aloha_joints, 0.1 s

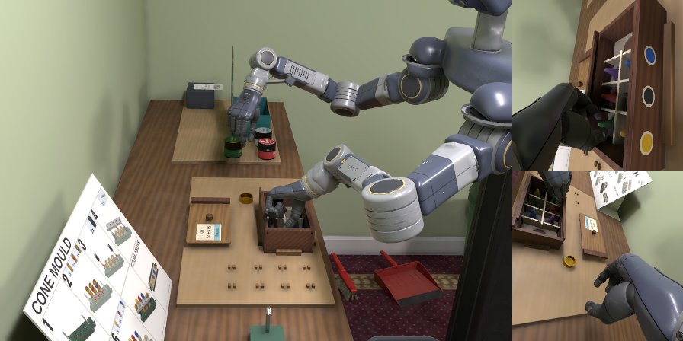R joints 54 68 -57 74 87 -89 -48, 541 -289 147, 0 1 -100, 50 87 0, 15, tips 15 25 125, 15 68 126, 6 44 74, -10 40 66, -22 39 59. L joints 34 79 -106 112 29 -63 41, 476 56 57, 32 26 -91, -68 73 -3, 6, tips 14 -31 124, 15 -61 126, 7 -44 67, -10 -41 60, -22 -40 54. Torso joints 510. Base. Camera 602 1225 755, -5 -91 -42, -100 4 4
[0.592, 1.378, -1.857, 1.960, 0.499, -1.101, 0.723, 0.07, 0.014, -0.031, 0.124, 0.015, -0.061, 0.126, 0.007, -0.044, 0.067, -0.010, -0.041, 0.060, -0.022, -0.040, 0.054, 0.949, 1.187, -0.989, 1.297, 1.510, -1.551, -0.838, 0.16, 0.015, 0.025, 0.125, 0.015, 0.068, 0.126, 0.006, 0.044, 0.074, -0.010, 0.040, 0.066, -0.022, 0.039, 0.059, 0.510, 0.000, 0.000, 0.000]

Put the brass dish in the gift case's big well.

[0.592, 1.378, -1.857, 1.960, 0.499, -1.101, 0.722, 0.07, 0.015, -0.032, 0.124, 0.015, -0.062, 0.126, 0.007, -0.045, 0.070, -0.010, -0.041, 0.064, -0.021, -0.039, 0.058, 0.949, 1.187, -0.989, 1.296, 1.510, -1.551, -0.838, 0.16, 0.015, 0.025, 0.125, 0.015, 0.068, 0.126, 0.006, 0.044, 0.074, -0.010, 0.040, 0.066, -0.021, 0.039, 0.060, 0.510, 0.000, 0.000, 0.000]
